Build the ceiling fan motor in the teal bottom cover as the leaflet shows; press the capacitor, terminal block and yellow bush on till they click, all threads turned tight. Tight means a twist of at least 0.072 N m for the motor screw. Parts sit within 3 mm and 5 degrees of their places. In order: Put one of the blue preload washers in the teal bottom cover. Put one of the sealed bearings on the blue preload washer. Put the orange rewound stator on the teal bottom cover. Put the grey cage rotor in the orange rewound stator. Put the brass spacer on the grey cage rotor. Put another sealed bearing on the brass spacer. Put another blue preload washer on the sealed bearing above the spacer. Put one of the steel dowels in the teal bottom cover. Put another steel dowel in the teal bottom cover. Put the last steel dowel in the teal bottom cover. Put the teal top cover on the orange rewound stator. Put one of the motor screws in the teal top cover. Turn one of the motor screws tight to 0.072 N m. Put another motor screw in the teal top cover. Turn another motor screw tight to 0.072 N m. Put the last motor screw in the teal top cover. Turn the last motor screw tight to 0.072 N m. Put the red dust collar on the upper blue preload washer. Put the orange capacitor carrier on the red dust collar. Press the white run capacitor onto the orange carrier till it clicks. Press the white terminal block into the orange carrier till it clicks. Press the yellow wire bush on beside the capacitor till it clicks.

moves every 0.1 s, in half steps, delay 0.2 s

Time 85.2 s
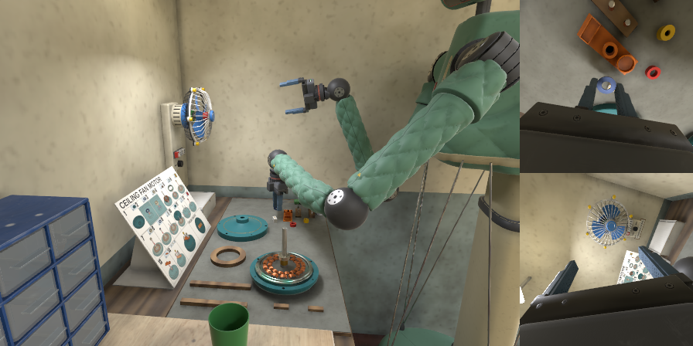C516 R523517575403517519523590537110e640614581 L519631564500600500538500407032e562583442

L506460391497480500500e515478407
L506460388499480499500
L504460390499480499500
L506460388500480500500
L506460391500480500500
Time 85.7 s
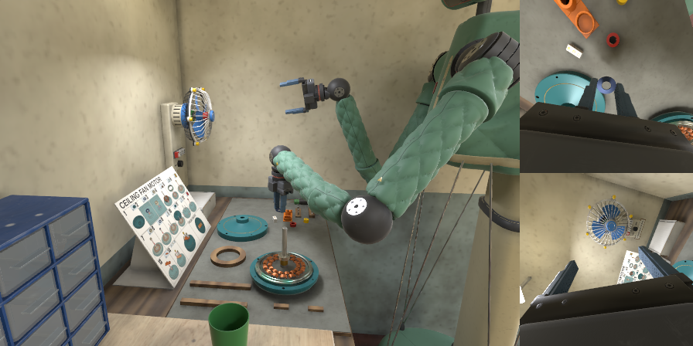C516 R523517575403517519523590537110e640614581 L520622535500600500554500416032e568578416

L507460393499480499500e529460410
L504458390499480499500e529454410
L506460391500480500500e532450410
L506460388500480500500
L507458387499480501500
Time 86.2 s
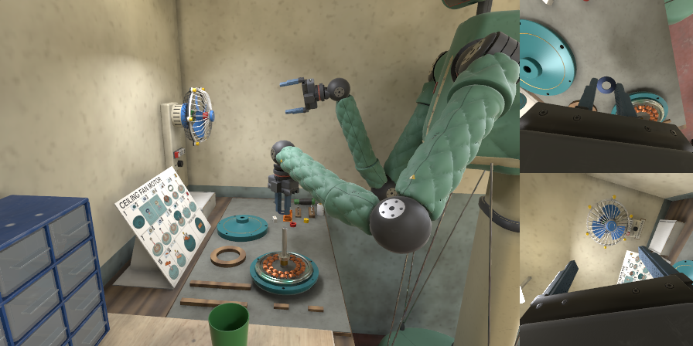C516 R523517575403516519523590537110e641614581 L520612507500600500568500426032e577568392

L506460391499480499500
L505462397499482499500
L507466407499484499500
L505472422500486500500
L505478439500488500500
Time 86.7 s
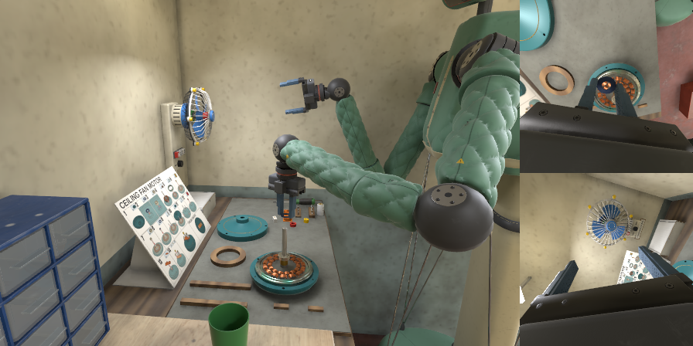C516 R523517575403516519523590537110e640614581 L521603481500600500578500438032e585555374

L503484460500492500500
L503490477499496501500
hold
L501496499
hold
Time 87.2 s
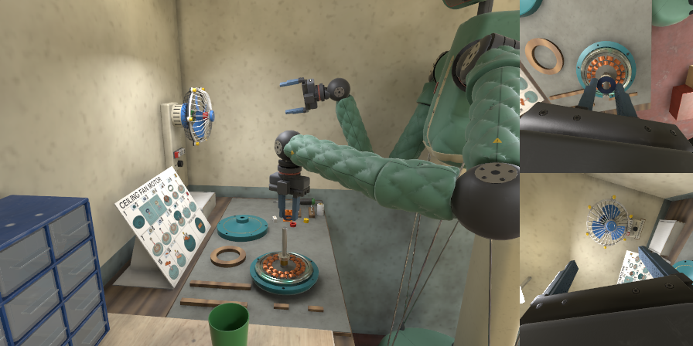C516 R523517575403516519523590537110e641614582 L521599467500600500584500445032e592544363

hold
hold
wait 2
L501496499
L500496494
L496496484
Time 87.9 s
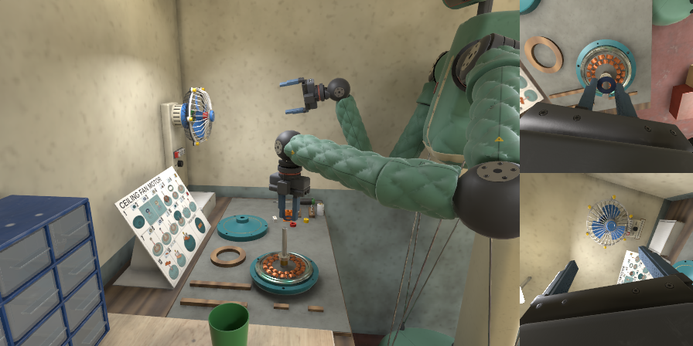C516 R523517575403516519523590537110e640614581 L521599466500600500584500445032e592544362

L495498477
L492500472
L493502473
L495504477
L496506484
